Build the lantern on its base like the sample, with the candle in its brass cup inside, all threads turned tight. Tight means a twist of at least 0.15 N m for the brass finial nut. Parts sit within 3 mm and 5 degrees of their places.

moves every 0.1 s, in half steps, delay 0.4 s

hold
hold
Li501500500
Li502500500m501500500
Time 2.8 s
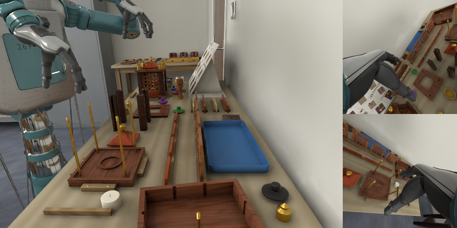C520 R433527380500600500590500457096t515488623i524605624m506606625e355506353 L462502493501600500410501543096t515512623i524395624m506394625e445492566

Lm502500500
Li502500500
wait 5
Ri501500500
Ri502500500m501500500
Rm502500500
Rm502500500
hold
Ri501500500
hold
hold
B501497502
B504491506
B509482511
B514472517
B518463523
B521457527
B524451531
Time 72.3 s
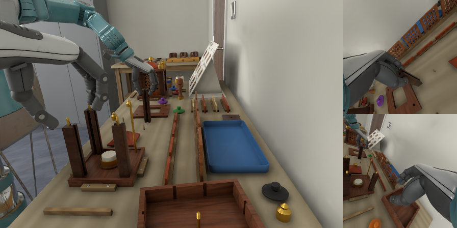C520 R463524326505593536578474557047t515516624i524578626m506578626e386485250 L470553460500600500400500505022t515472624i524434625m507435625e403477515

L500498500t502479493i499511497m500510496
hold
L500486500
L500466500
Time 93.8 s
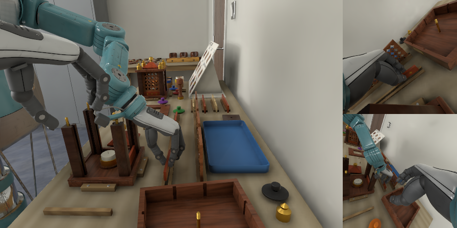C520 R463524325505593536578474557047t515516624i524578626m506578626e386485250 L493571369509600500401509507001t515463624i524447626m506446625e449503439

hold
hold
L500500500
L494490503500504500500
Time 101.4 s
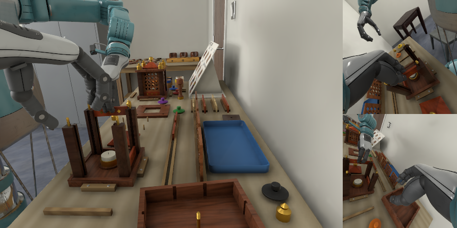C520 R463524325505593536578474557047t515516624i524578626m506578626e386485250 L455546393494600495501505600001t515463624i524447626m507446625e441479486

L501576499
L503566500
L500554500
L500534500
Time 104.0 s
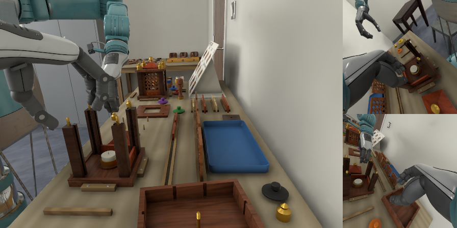C520 R463524325505593536578474557047t515516624i524578626m506578626e386485250 L458542395501600500494500600016t515469624i524438625m507438626e441475486

L563568553499430496500
L564574552499428496500
L566576553499428493500
L564576552499428493500
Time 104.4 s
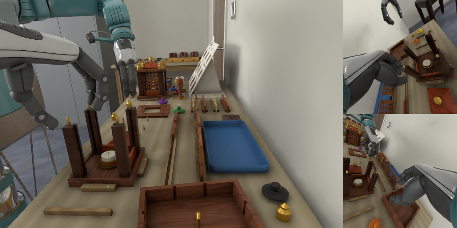C520 R463524326505593536578474557047t515516624i524578626m506578626e386485250 L468538403503600498458503590016t515469624i524438625m507438626e436472493

L563574550500430494500e507556479
L559568546500434494500
L546554536501448496500
L531538526501464496500
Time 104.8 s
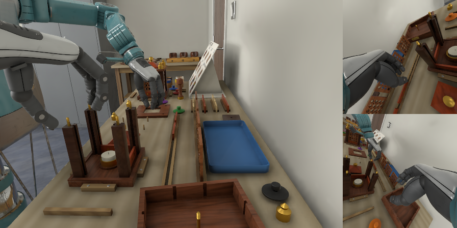C520 R463524326505593536578474557047t515516624i524578626m506578626e386485250 L482552414506600499419506558016t515469624i524438625m507438626e434484494

L517522514501480499500
L508512506501490499500
L503504500
hold
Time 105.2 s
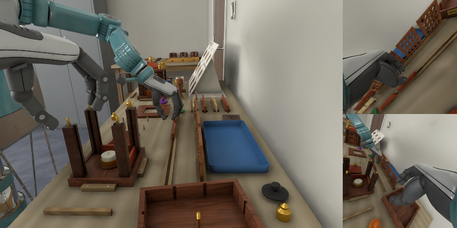C520 R463525325505593536578474557047t515516624i524578626m506578626e386485250 L494566423509600502402509517016t515469624i524438625m507438626e435495490

hold
L500518500
L501536499
L500544500
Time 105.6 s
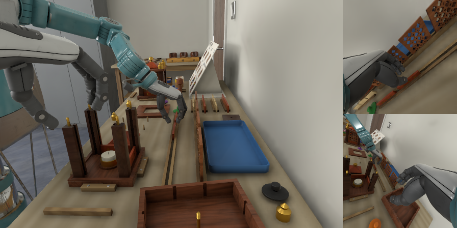C520 R463524325505593536578474557047t515516624i524578626m506578626e386485250 L496569425510599503401510507016t515469624i524438625m507438626e436497487

L500538500
L500524500
L500512500
Le504494496
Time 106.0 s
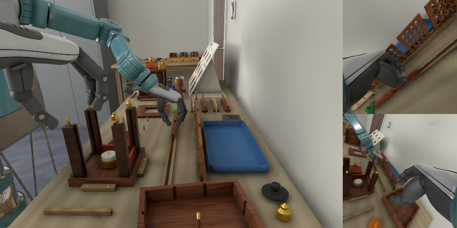C520 R463524325505593536578474557047t515516624i524578626m506578626e386485250 L496572425510599503401510507016t515469624i524438625m507438626e436499487

hold
hold
hold
hold
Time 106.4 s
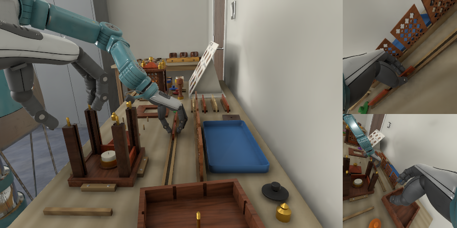C520 R463524326505593536578474557047t515516624i524578626m506578626e386485250 L497578425510599503401510507016t515469624i524438625m507438626e436502485

Lt500495500i500504500m499506499
L500502500
Li500504500m500506500
Lt500496500i500505500m500504500
Lt500501500m500504500
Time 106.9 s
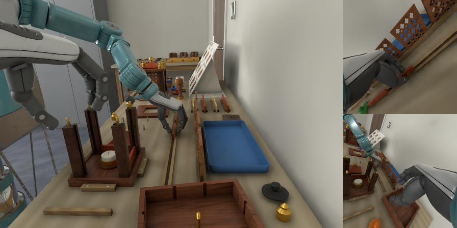C520 R463524326505593536578474557047t515516624i524578626m506578626e386485250 L497578425510599503401510507016t515469624i524438625m507438626e436501485

Lt500501500i500505500m500505500
Li500505500m500500499
L500496500t500498500i500502500m500501500
L500478500t501492498i499501499m500502499
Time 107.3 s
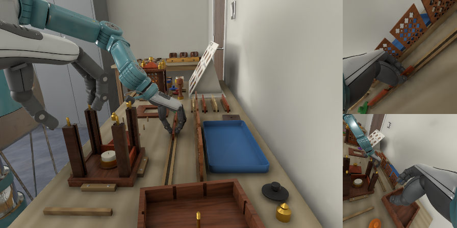C520 R463524326505593536578474557047t515516624i524578626m506578626e386485250 L496578425510599503401510507006t515464625i524442625m506444625e436501485

L500458500t501487496i499503498m500505498
L500448500t501486495i499505497m499507496
L500448500
L500464500i499506498m499507497
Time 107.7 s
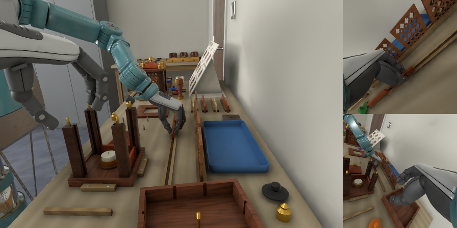C520 R463524326505593536578474557047t515516624i524578626m506578626e386485250 L497578425510599503401510508005t515466625i524447626m506446625e436501485

L501482501
hold
hold
hold
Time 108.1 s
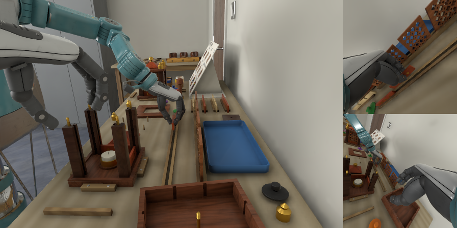C520 R463524326505593536578474557047t515516624i524578626m506578626e386485250 L496568425510599503401510507001t515463624i524446625m506447625e436497487

L492486489500508500500
L482468476501518501500
L471444461501530501500e504466510
L461428449501540501500e506456511
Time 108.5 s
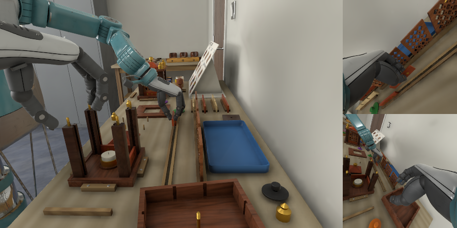C520 R463524326505593536578474557047t515516624i524578626m506578626e386485250 L497566426510599503401510507001t515463624i524446625m506447625e436496488

L455416440501546501500e506452509
L453414437501548501500e507450504
L453414437500548500500e507450501
L453418437501548501500e511452492
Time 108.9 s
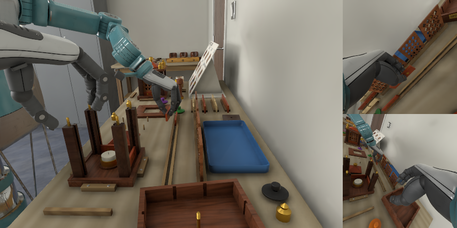C520 R463525326505593536578474557047t515516624i524578626m506578626e386485250 L492558420510599502403509523001t515463624i524446625m506447625e436493489

L448428430501554501500e514454486
L441444423501560501500e520458475
L436464414501566501500e526468464
L432480410503568500500e532476449
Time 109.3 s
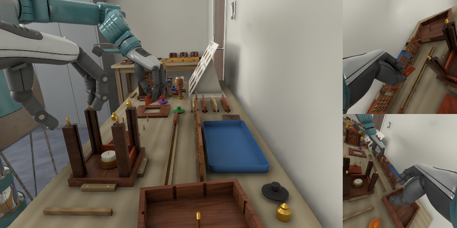C520 R463524325505593536578474557047t515516624i524578626m506578626e386485250 L482540407511599500416509554001t515463624i524446625m506447625e438483490

L432488407501570499500e533480442
L433492409501570499500
L433496412500568500500
L437506419500564500500
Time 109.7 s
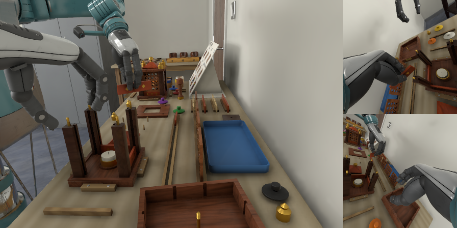C520 R463524326505593536578474557047t515516624i524578626m506578626e386485250 L470530390510599497448507585001t515463624i524446625m506447625e442474485

L457522442500546500500
L475538466501526499500
L489548489500512500500
L497546497
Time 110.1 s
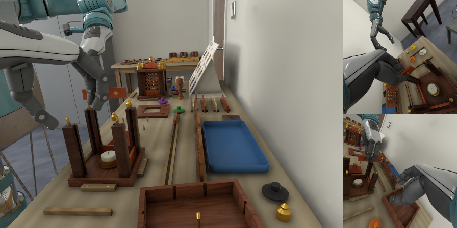C520 R463524325505593536578474557047t515516624i524578626m506578626e386485250 L455529371508599494494506600001t515463624i524446625m506447625e449471471

L500532500
L500514500
L500504500m499508496
hold
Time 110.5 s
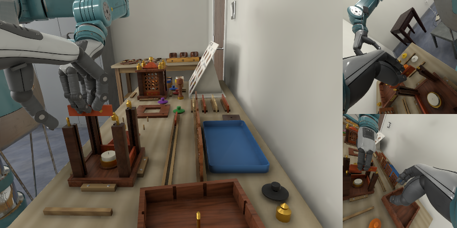C520 R463524326505593536578474557047t515516624i524578626m506578626e386485250 L451537365508599493512506599001t515463624i524446625m506447625e452475462

hold
hold
L501502501501500499500
L501504501503498497500e501492496
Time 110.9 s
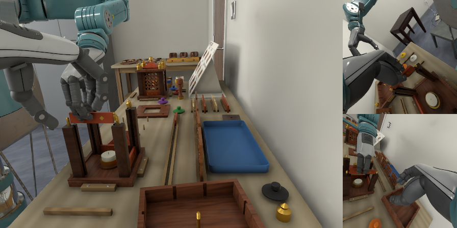C520 R463524325505593536578474557047t515516624i524578626m506578626e386485250 L451539365508599493512506599001t515463624i524446625m506447625e452478462

L501506501e501492493
L500508500
L500510500
L500510500
L500508500
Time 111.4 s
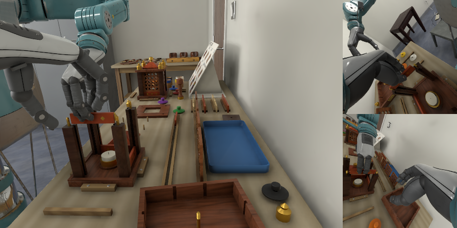C520 R463524326505593536578474557047t515516624i524578626m506578626e386485250 L451540365508599494512505599001t515463624i524446625m506448625e452477462

hold
hold
L500502500501500501500
hold
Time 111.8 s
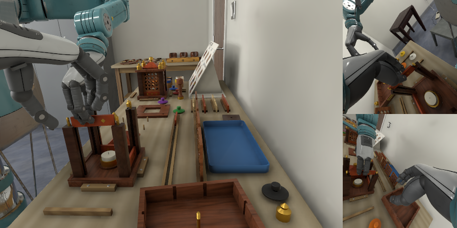C520 R463524325505593536578474557047t515516624i524578626m506578626e386485250 L451542365509599494511505599001t515463624i524446625m506448625e452478461

hold
L501494501
L501488501t500488496m500507496
L500488500
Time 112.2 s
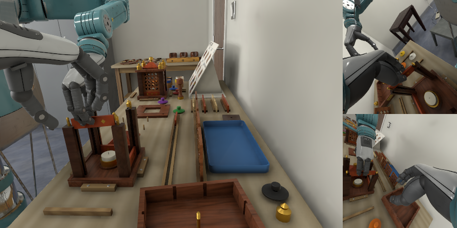C520 R463524326505593536578474557047t515516624i524578626m506578626e386485250 L451542365509599494512505599001t515463624i524446625m506448625e452478461

L500492500
hold
hold
hold
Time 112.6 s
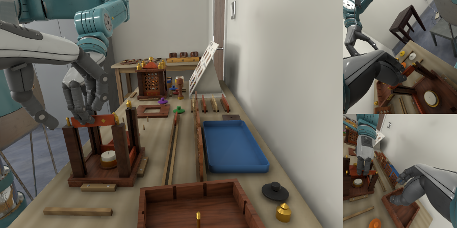C520 R463524326505593536578474557047t515516624i524578626m506578626e386485250 L451541365508600495512504599001t515463624i524446625m506448625e452477461

L501500499499500501500
L503500497497502506500
L501500496499502507500
hold
L499502499
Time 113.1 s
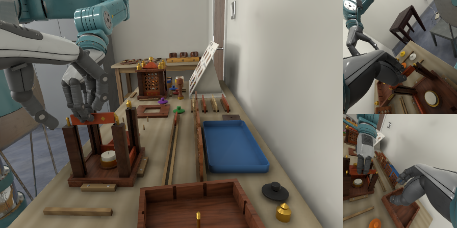C520 R463524326505593536578474557047t515516624i524578626m506578626e386485250 L451540365508600495511504599001t515463624i524447625m506448625e452477461

hold
L500502503
hold
hold
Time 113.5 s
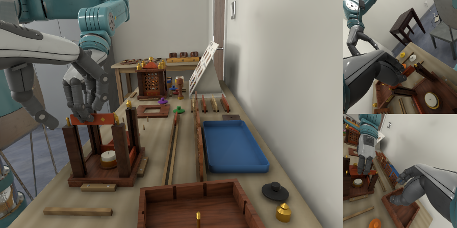C520 R463524326505593536578474557047t515516624i524578626m506578626e386485250 L451540364505600494512506599001t515463624i524447625m506448625e452478461

L500502500
L501502499
L500502497
hold
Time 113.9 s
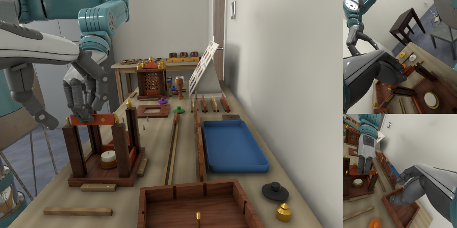C520 R463524326505593536578474557047t515516624i524578626m506578626e386485250 L451541365505600494512506599001t515463624i524447625m506448625e452478461

hold
L500500503
hold
L500504503
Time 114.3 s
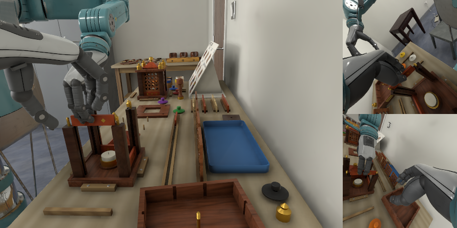C520 R463524326505593536578474557047t515516624i524578626m506578626e386485250 L451541365505600494512506599001t515463624i524447625m506448625e452478461

L500506500
L500506497
L500504497
L500502500
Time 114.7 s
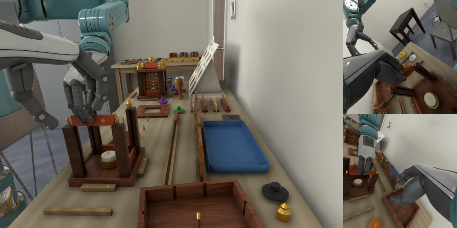C520 R463524326505593536578474557047t515516624i524578626m506578626e386485250 L451541365505600494512506599001t515463624i524447625m506448625e452478461

hold
hold
L500516500503498500500i498506497
L500536500506494500500
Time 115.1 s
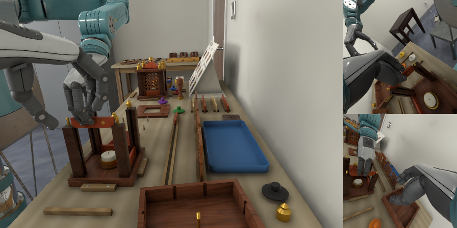C520 R463524325505593536578474557047t515516624i524578626m506578626e386485250 L451542364505600494512506599001t515463624i524447625m506448625e452479461

L500556500506492500500
L500568500507492501500
L500572500506494500500e500534483
L500572500e497536486
L500572500e494540489
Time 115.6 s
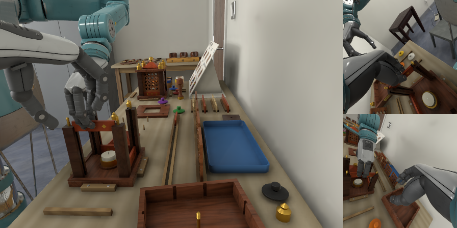C520 R463524326505593536578474557047t515516624i524578626m506578626e386485250 L451546365505600496510504599001t515463624i523447625m506448625e452480460

L500570500
L500560500
L500546500
L501526501
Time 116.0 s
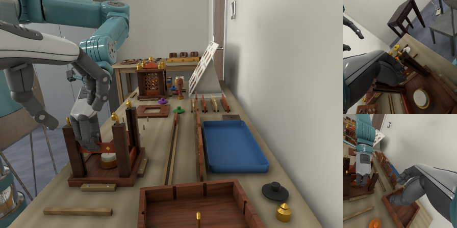C520 R463525325505593536578474557047t515516624i524578626m506578626e386485250 L451560365505600500506500600001t515463624i523447624m506447625e452488457

L501512501
hold
L500502500
hold
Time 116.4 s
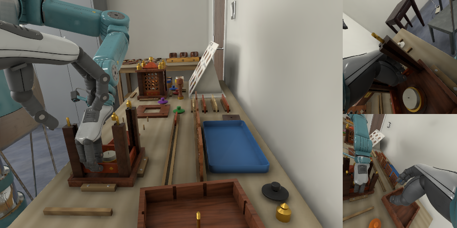C520 R463524325505593536578474557047t515516624i524578626m506578626e386485250 L451573365505600499506500600001t515463624i523447624m506447625e451496455

hold
hold
L500498500t500494498i500502499m500504498
Lt501500500i500501500m500501500
L500498500t500501500i500499500m500499500
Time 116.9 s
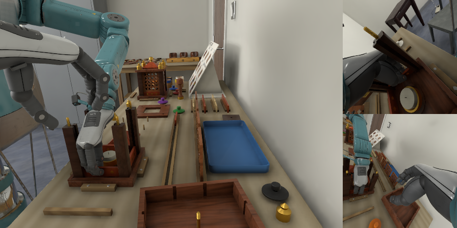C520 R463524326505593536578474557047t515516624i524578626m506578626e386485250 L451574365505600499506500600001t515463624i523447624m506447625e450497454

Lt500501500i500498500m500498500
L500498500t500502500i500497500m500498500
L500494500t500502500i500497500m500497500
L500478500t500504500i500495500m500493500
L501460501t500502500i500495501
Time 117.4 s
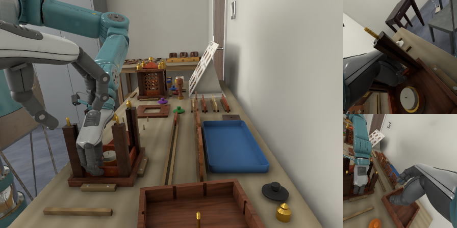C520 R463524326505593536578474557047t515516624i524578626m506578626e386485250 L451574365505600499506500600004t515465624i524446625m506446625e450497454

L504436507500496500500i500495501m500495500
L505418514500492500500
L515408530500486500500e502438542
L524408544499478501500
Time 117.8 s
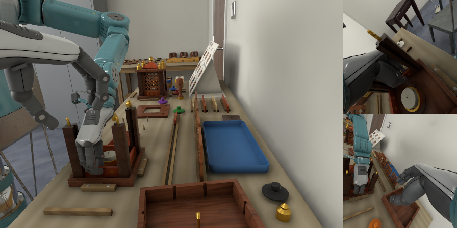C520 R463524326505593536578474557047t515516624i524578626m506578626e386485250 L451572365505600499506500600010t515467624i524443625m506443625e451495455

L530414560497472500500
L536424571499466499500
L541434580499462499500
L543446584499458499500
